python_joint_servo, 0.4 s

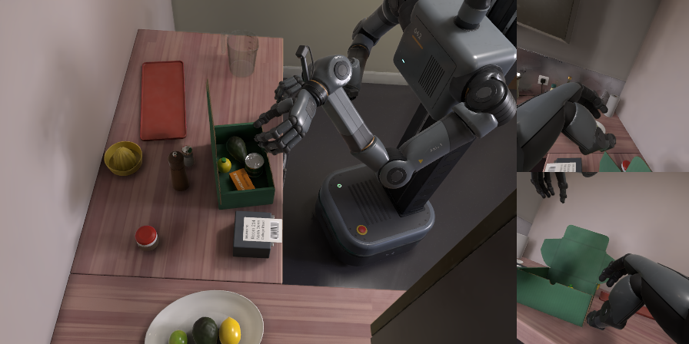R joints -5 35 -44 131 -51 -50 89, 494 -77 126, 71 27 -65, 70 -18 69, 60, tips 17 9 124, 27 85 125, 6 85 125, -16 84 121. L joints 49 13 -20 100 -34 -94 108, 687 170 374, 88 -7 -46, -20 -95 -23, 40, tips 17 -18 123, 26 -75 124, 6 -75 125, -15 -76 121. Torso joints 614. Base. Camera 924 726 1135, -22 -50 -84, -95 32 5
right.servo_j([-0.087, 0.612, -0.761, 2.291, -0.891, -0.875, 1.549])
right.gripper.move(0.060)
right.move_thumb(0.017, 0.009, 0.124)
right.move_index(0.027, 0.085, 0.125)
right.move_middle(0.006, 0.085, 0.125)
right.move_ring(-0.016, 0.084, 0.121)
left.servo_j([0.857, 0.219, -0.358, 1.738, -0.585, -1.645, 1.880])
left.gripper.move(0.040)
left.move_thumb(0.017, -0.018, 0.123)
left.move_index(0.026, -0.075, 0.124)
left.move_middle(0.006, -0.075, 0.125)
left.move_ring(-0.015, -0.076, 0.121)
torso.move(0.614)
base.move(0.000, 0.000, 0.000)

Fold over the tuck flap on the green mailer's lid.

right.servo_j([-0.080, 0.611, -0.761, 2.302, -0.876, -0.886, 1.533])
right.move_middle(0.006, 0.084, 0.125)
left.servo_j([0.868, 0.218, -0.354, 1.735, -0.581, -1.649, 1.875])
torso.move(0.572)
